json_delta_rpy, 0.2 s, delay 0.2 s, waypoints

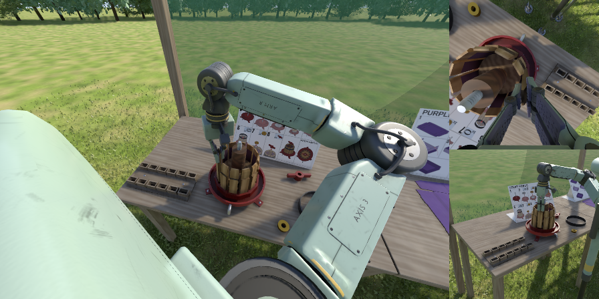R 489 291 980, 0 0 -100, -81 58 0, 7. Base. Camera 220 51 1352, 56 45 -69, 62 -78 0

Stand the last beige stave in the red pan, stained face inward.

{"arm": {"position": {"x": 0.0, "y": 0.0, "z": -20.0}, "rotation": {"roll": -0.3, "pitch": 0.3, "yaw": -0.6}, "grip": 0.00}, "base": {"forward": 0.1, "left": 0.1, "turn_left": 0.0}}
